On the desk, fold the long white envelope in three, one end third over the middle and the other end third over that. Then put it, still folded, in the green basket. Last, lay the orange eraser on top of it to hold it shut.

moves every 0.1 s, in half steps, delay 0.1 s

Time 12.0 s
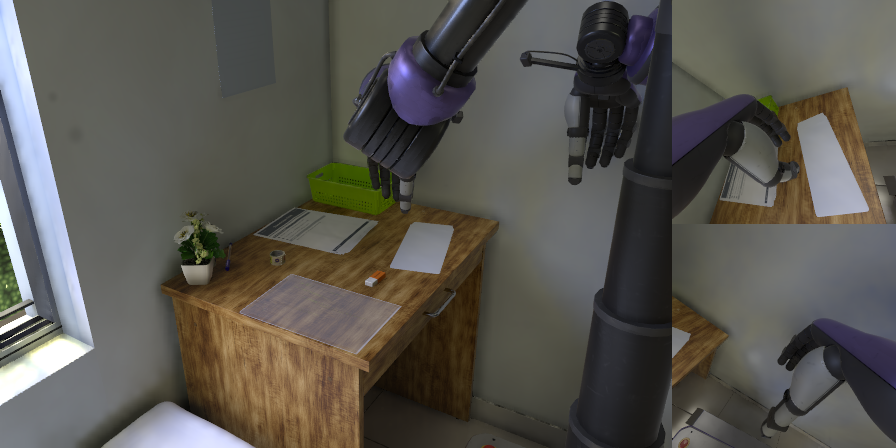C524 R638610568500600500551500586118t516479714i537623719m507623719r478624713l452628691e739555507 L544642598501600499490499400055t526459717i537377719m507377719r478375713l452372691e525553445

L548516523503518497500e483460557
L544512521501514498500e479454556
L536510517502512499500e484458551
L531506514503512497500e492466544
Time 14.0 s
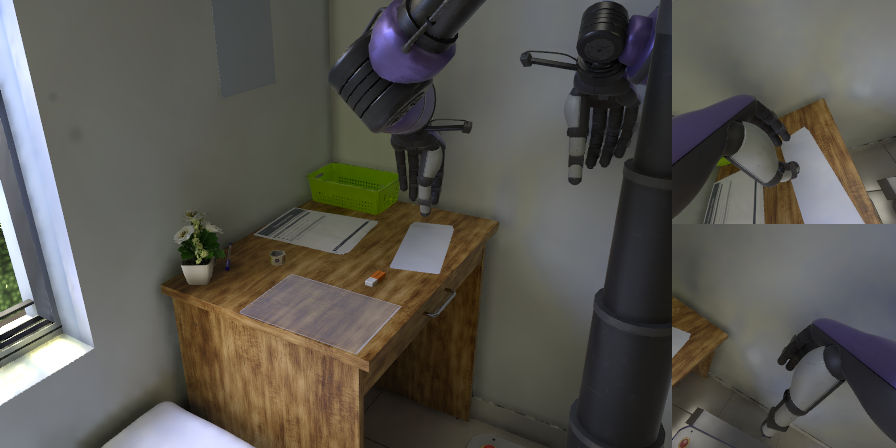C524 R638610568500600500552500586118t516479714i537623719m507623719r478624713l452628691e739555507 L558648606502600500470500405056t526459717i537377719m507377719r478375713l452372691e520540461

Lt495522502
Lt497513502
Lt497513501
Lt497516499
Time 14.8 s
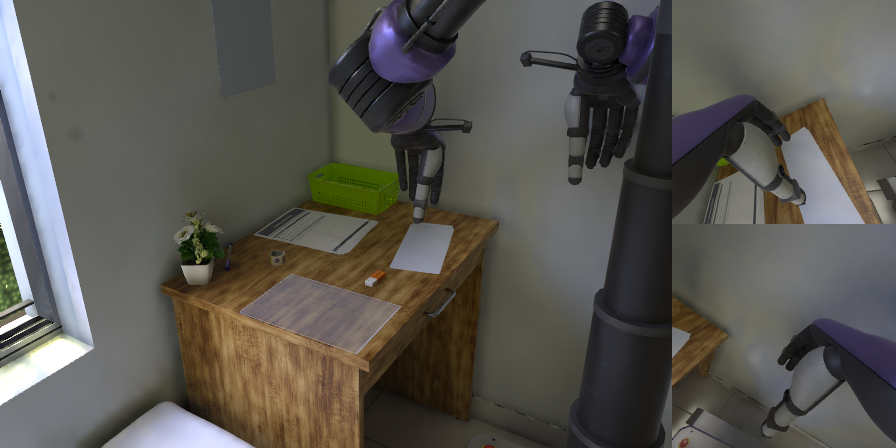C524 R638610568500600500551500586118t516479714i537623719m507623719r478624713l452628691e739555507 L558648606502600499470500405110t517513717i537377719m507377719r478375713l452372691e520540461

hold
hold
L507514502502500499500
L510532507504500499500
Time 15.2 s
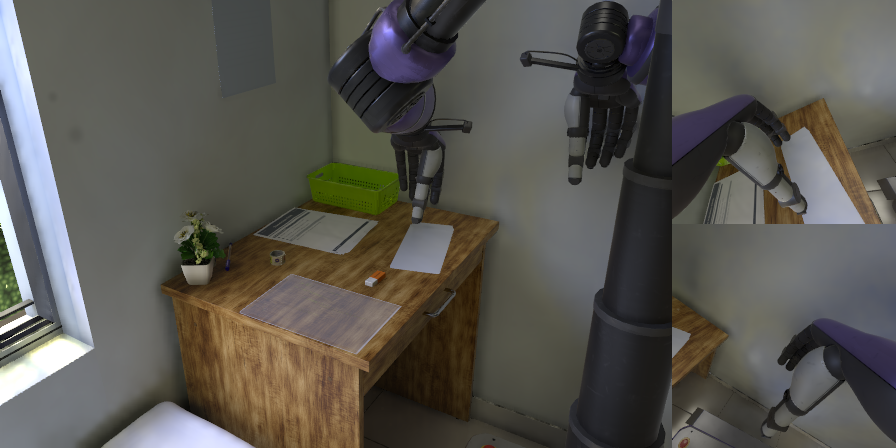C524 R638610568500600500551500586118t516479714i537623719m507623719r478624713l452628691e739555507 L558648606502600500470500405118t515521714i537377719m507377719r478375713l452372691e520540461

L514554511506500498500
L514562513508500498500
L513558509
L507546504507498502500
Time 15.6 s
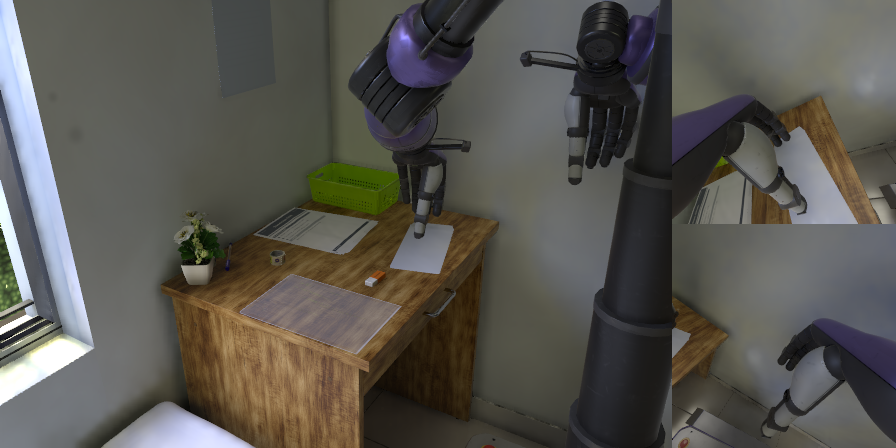C524 R638610568500600500551500586118t516479714i537623719m507623719r478624713l452628691e739555507 L561660609505600502469503405118t515521714i537377719m507377719r478375713l452372691e528543464

L506532498
L505524494
L503516497
L503514495
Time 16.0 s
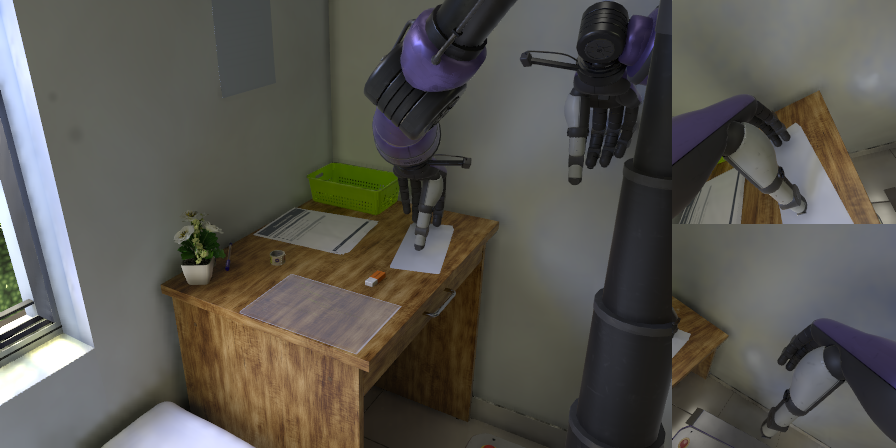C524 R638610568500600500552500586118t516479714i537623719m507623719r478624713l452628691e739555507 L561668610504600504470505405118t515521714i537377719m507377719r478375713l452372691e534545467

L503508495
hold
hold
hold
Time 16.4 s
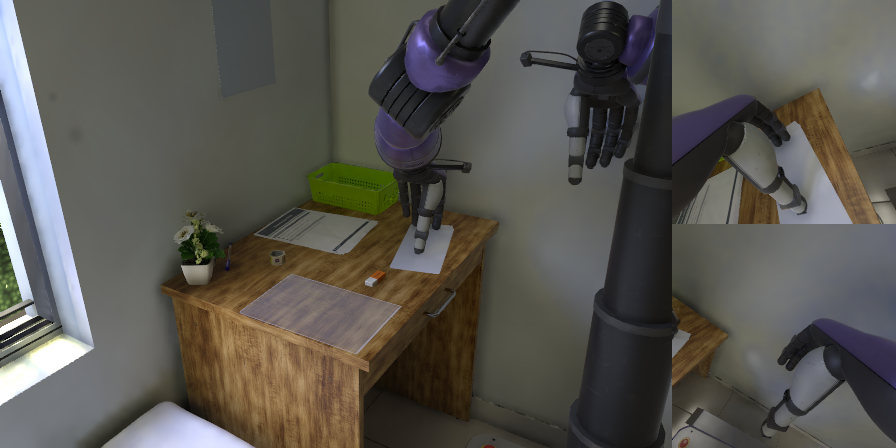C524 R638610568500600500552500586118t516479714i537623719m507623719r478624713l452628691e739555507 L561670610504600504470505405118t515522714i537377719m507377719r478375713l452372691e535545467

hold
hold
hold
L503496497
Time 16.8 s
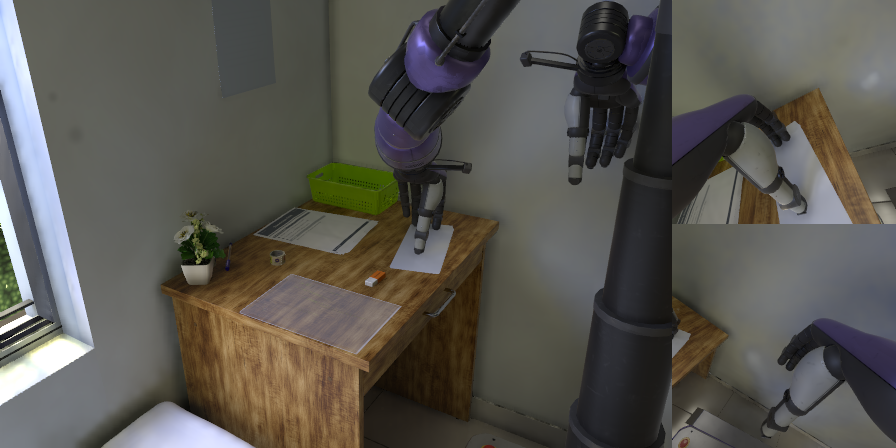C524 R638610568500600500551500586118t516479714i537623719m507623719r478624713l452628691e739555507 L561670610504600504470505405118t515522714i537377719m507377719r478375713l452372691e535545467

hold
hold
hold
L503498495
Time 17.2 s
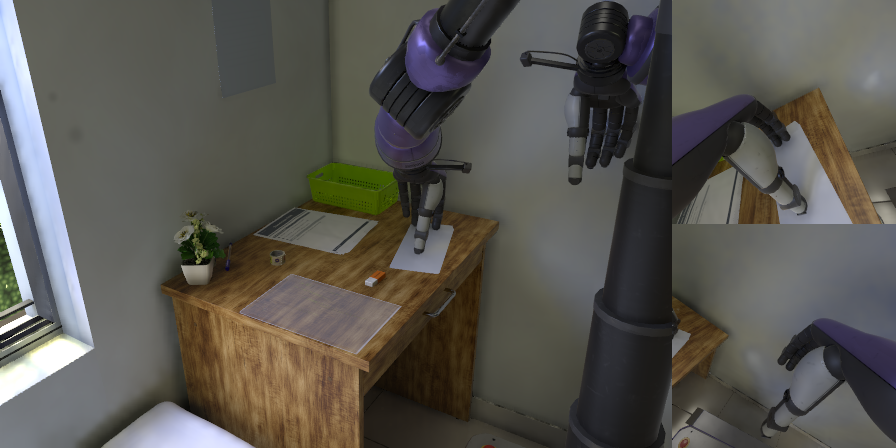C524 R638610568500600500551500586118t516479714i537623719m507623719r478624713l452628691e739555507 L561670610504600504470505405119t515522714i537377719m507377719r478375713l452372691e536545468

L503500495
L505502494
L504504493
hold
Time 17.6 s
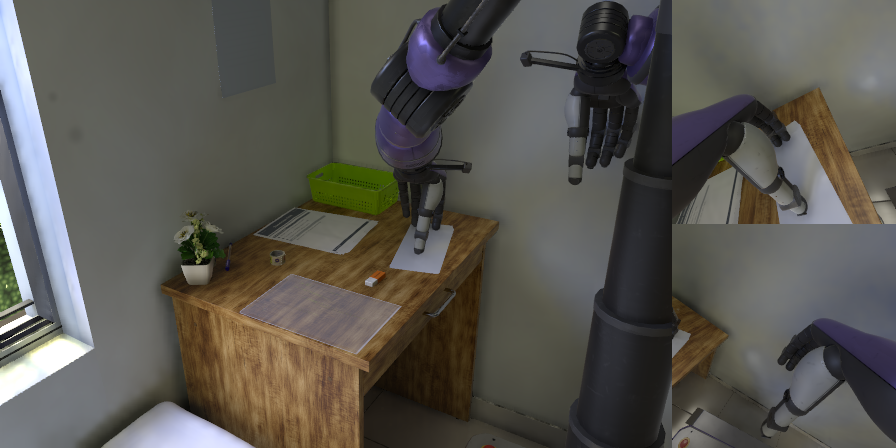C524 R638610568500600500552500586118t516479714i537623719m507623719r478624713l452628691e739555507 L561670611504600504470505405119t515523713i537377719m507377719r478375713l452372691e536545468

hold
L498504480502494499500
L493504469501486498500e487510477
L489506455501478498500e482520459
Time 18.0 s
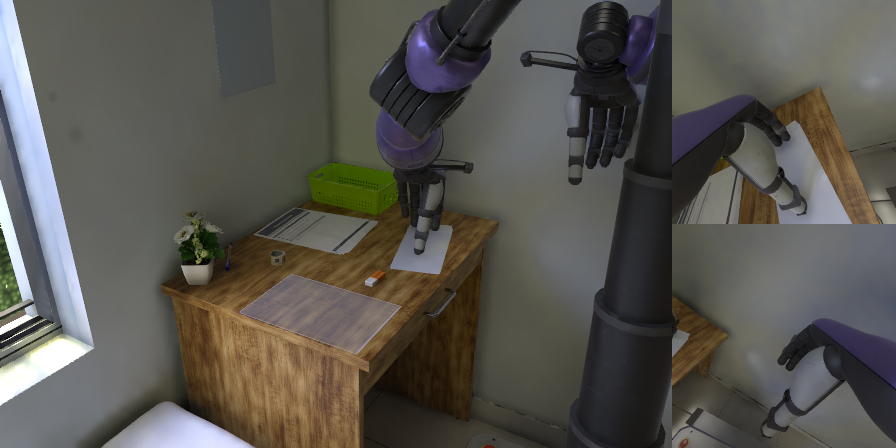C524 R638610568500600500552500586118t516479714i537623719m507623719r478624713l452628691e739555507 L561670609503600504473505404119t515522714i537377719m507376719r478375713l452372691e536546467

L485508448502474499500e491530446
L486508444502470499500e497534440
L486508444501470498500e498528444
L486508446501470498500e507530446
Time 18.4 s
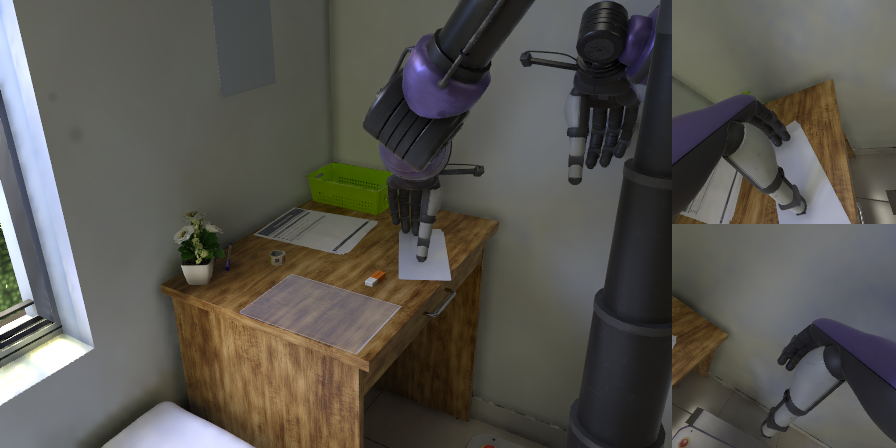C524 R638610568500600500552500586118t516479714i537623719m507623719r478624713l452628691e739555507 L556670600502600505496505400118t514522714i537377719m507376719r478375713l452372691e532553453

L486510444500470500500e520534446
L486510444501470502500
L482510447501470502500
L485510456501476502500
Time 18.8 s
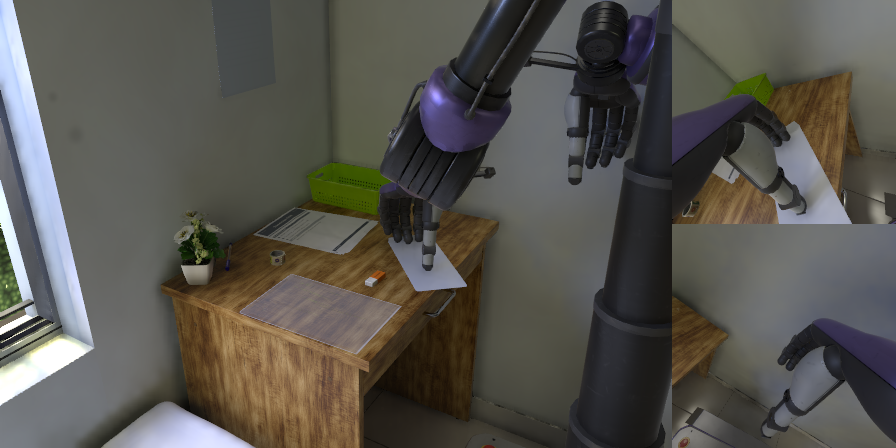C524 R638610568500600500552500586118t516479714i537623719m507623719r478624713l452628691e739555507 L551670589502600506520505402118t514521714i537377719m507376719r478375713l452372691e537562437

L490510465501482502500
L494510479
L499510490501498504500
hold
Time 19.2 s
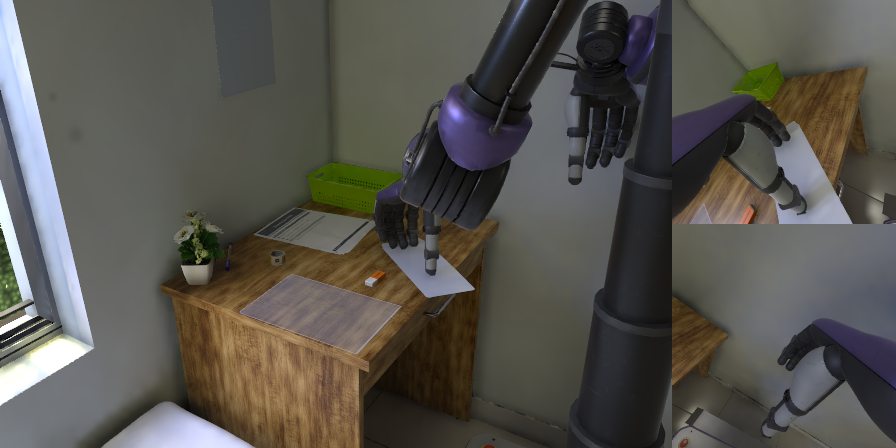C524 R638610568500600500552500586118t516479714i537623719m507623719r478624713l452628691e739555507 L549670584501600506531505405118t515522714i537377719m507377719r478375713l452372691e542567429

L500508494
hold
hold
L500494494
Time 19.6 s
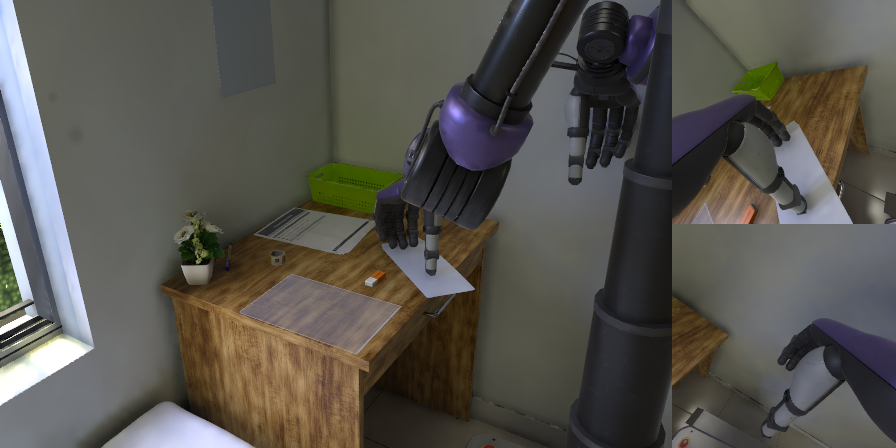C524 R638610568500600500551500586118t516479714i537623719m507623719r478624713l452628691e739555507 L549670584500600505531505405118t515522714i537377719m507377719r478375713l452372691e543567430

L502478491
L513468465504498501500
R503498497 L525470430504496501500e492510436
L539482399504496501500e500516408
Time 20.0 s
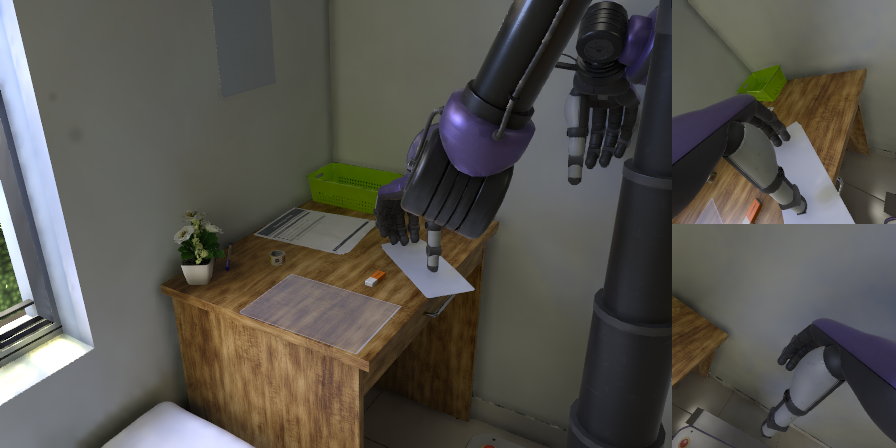C524 R638610568500600500551500586118t516479714i537623719m507623719r478624713l452628691e739555507 L550665579500600507532507406118t515522714i537377719m507376720r478375713l452372691e542568425

L542492386502494501500e512516399
L544500385502494501500e518512399
L540504393505496503500
L530520423509498504500
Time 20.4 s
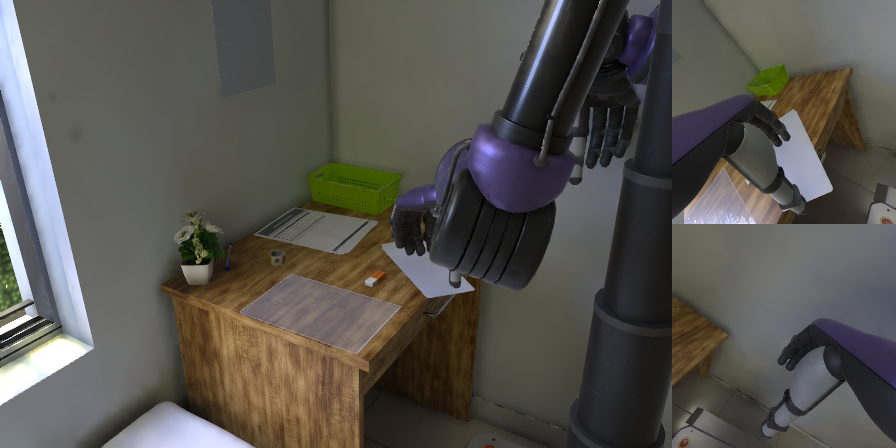C524 R638610568500600500552500586118t516479714i537623719m507623719r478624713l452628691e739555507 L558662556498599513536513408118t515522714i537377719m507376719r478375713l452372691e547572399

L517538458514498506500
L508544483515500508500
L506540492515500508500
L503534495515498508500e539508497
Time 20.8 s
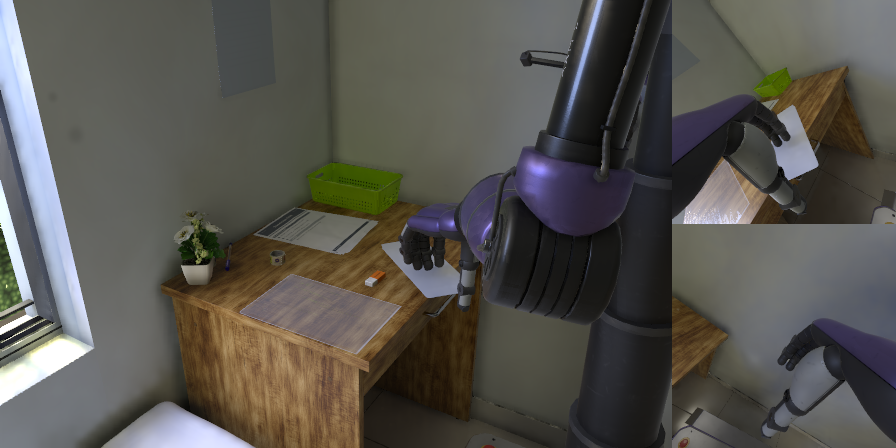C524 R638609568500600500552500586118t516479714i537623719m507623719r478624713l452628691e739555507 L561669548493597525536526410118t515522714i537377719m507377719r478375713l452372691e559574382

L504530493514500506500e539506499
L507520494509500504500e524504505
Le504502513
hold
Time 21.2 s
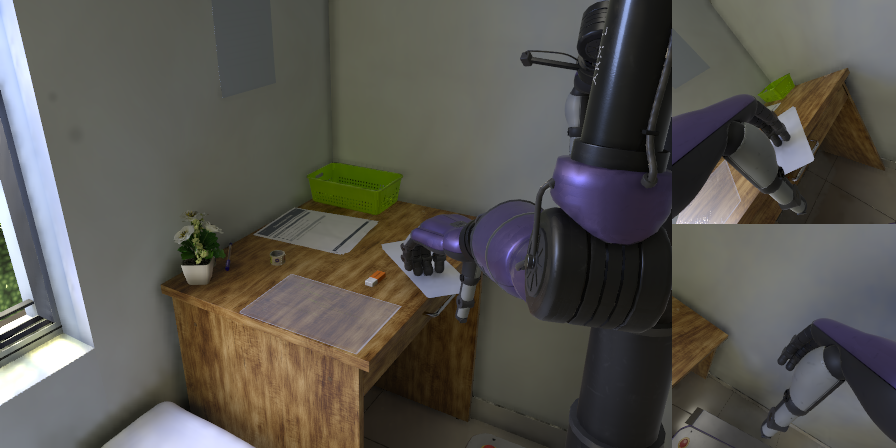C524 R638609567500600500552500586118t516479714i537623719m507623719r478624713l452628691e739555507 L561673548489593534535536413119t515522714i537377719m507376719r478376713l452372691e569575378

hold
hold
Lt503489503
Lt505481504
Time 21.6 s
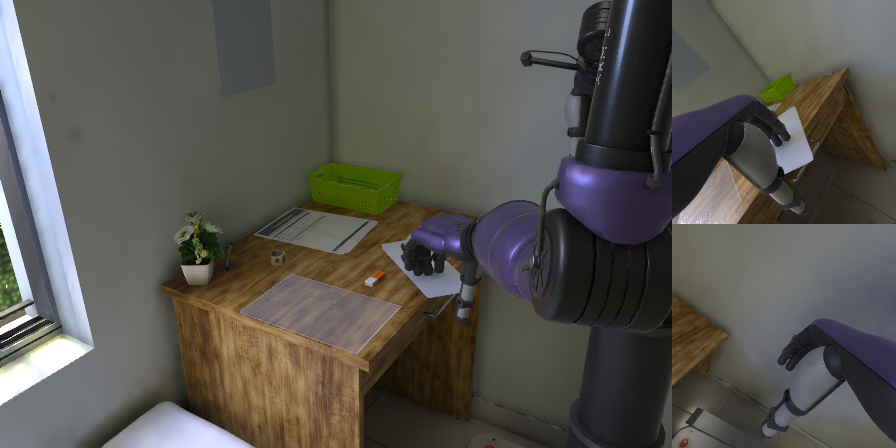C524 R638609567500600500552500586118t516479714i537623719m507623719r478624713l452628691e739555507 L561673548489593534535536413118t515521714i537377719m507376719r478376713l452372691e570575378

Lt507463507
Lt503469505
Lt503464502
Lt504463499
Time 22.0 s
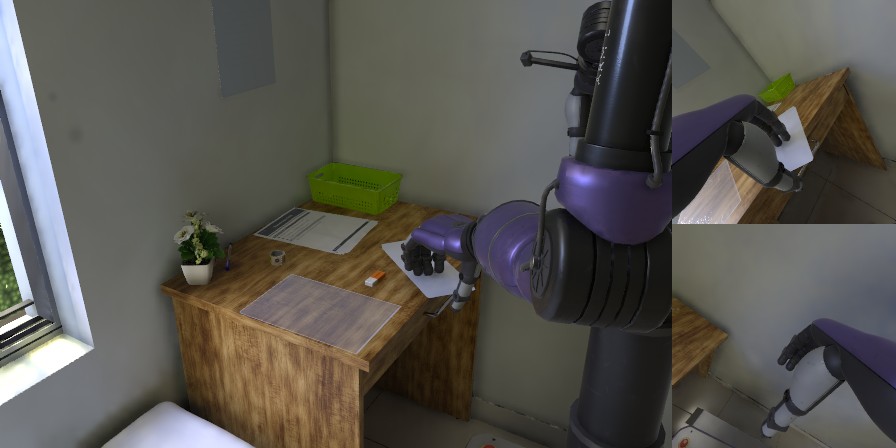C524 R638609567500600500551500586118t516479714i537623719m507623719r478624713l452628691e739555507 L561673548489593534535536413081t521484721i537377719m507376719r478376713l452372691e570575378

Lt505464497
Lt506465494
Lt506466491
Lt506467489
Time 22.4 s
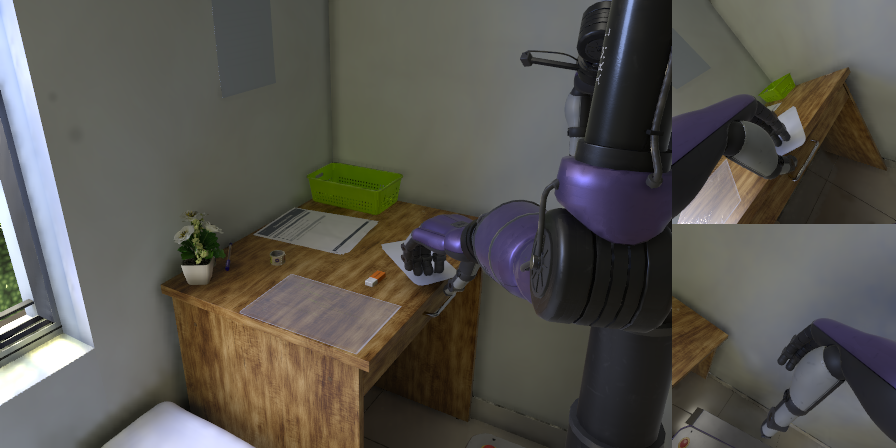C524 R638609568500600500551500586118t516479714i537623719m507623719r478624713l452628691e739555507 L561673548489593534535535413036t528439717i537377719m507376719r478376713l452372691e570575379

Lt506469488
Lt504469485
Lt502469484
Lt499469482
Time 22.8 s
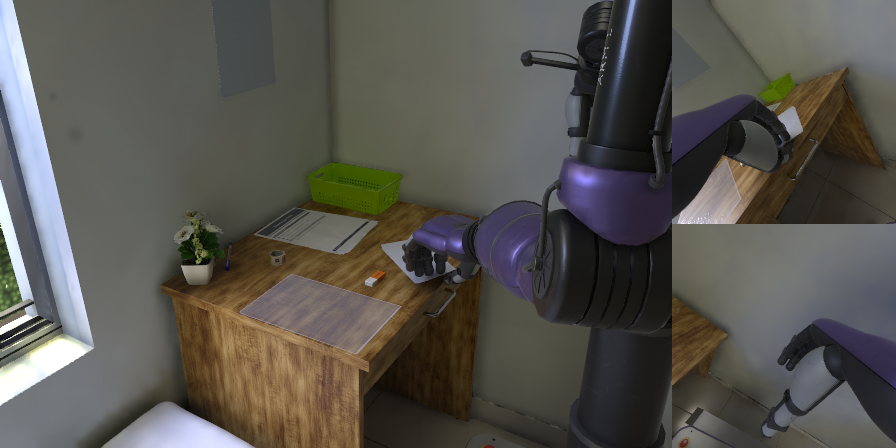C524 R638609567500600500552500586118t516479714i537623719m507623719r478624713l452628691e739555507 L562674547489594533535535413013t536414709i537377719m507373720r478376713l452372691e570575378

L492502509491500496500t497469481
L487496514481500491500t496469479
L492494515473500485500t501487493
L496492509469500486500t503501503
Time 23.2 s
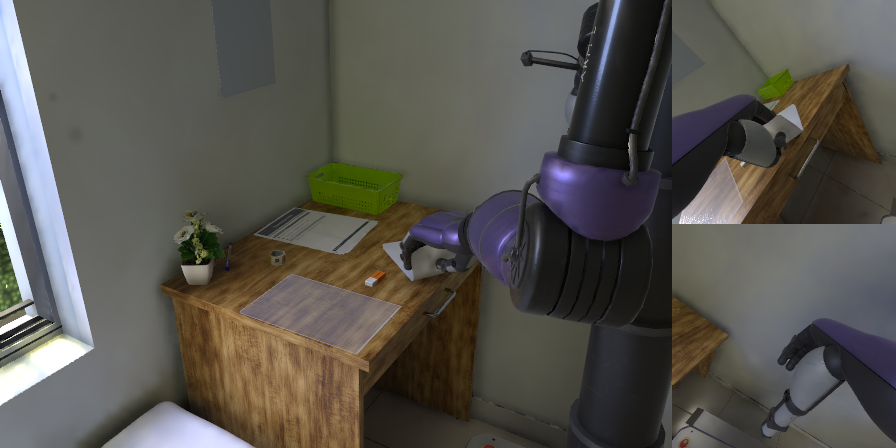C524 R638609568500600500551500586118t516479714i537623719m507623719r478624713l452628691e739555507 L560673549491596526536528411000t532387693i537373720m507377718r478376713l452372691e565575381

L498492509464502485500t504505506
L497492511462502484500t504507506
L496492514461502482500
L496494514461502482500
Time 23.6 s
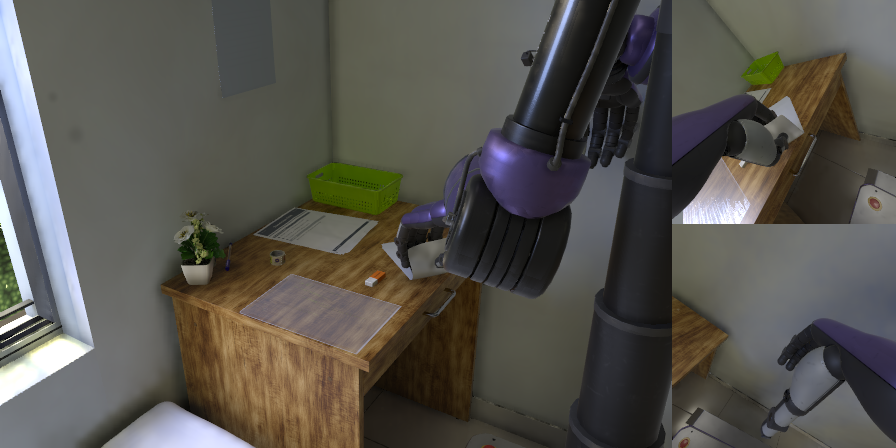C524 R638609567500600500551500586118t516479714i537623719m507623719r478624713l452628691e739555507 L560670550500600503539503408000t536391698i537374720m507378719r478376713l452372691e550573395

L495494512460502483500e445474620
L497496511460502483500e457470623
L498498513462502484500e473470620
L497500511464500485500e484470615
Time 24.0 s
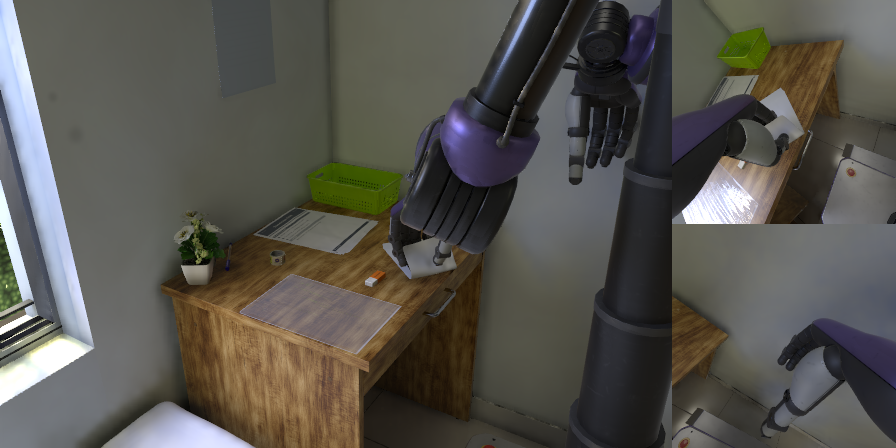C524 R638609567500600500551500586118t516479714i537623719m507623719r478624713l452628691e739555507 L559667553512596477537474411000t536392699i536375719m507378719r478376713l452372691e541569416

L498500509469500488500
L500502506472502491500
L501504502482502495500
hold
